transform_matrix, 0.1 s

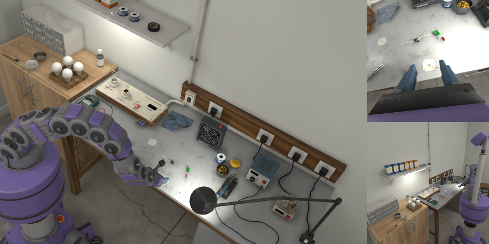R 407 -486 78, 71 -3 -71, -4 -100 0, 58. Base. Camera -442 -987 1474, 62 32 -71, 57 -81 13
matrix: 0.705 -0.037 0.708 0.407 -0.026 -0.999 -0.027 -0.486 0.708 0.001 -0.706 0.078; gripper: 0.058
base: 0.000 0.000 0.000

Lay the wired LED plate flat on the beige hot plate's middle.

matrix: 0.704 -0.035 0.709 0.408 -0.024 -0.999 -0.026 -0.485 0.709 0.002 -0.705 0.068
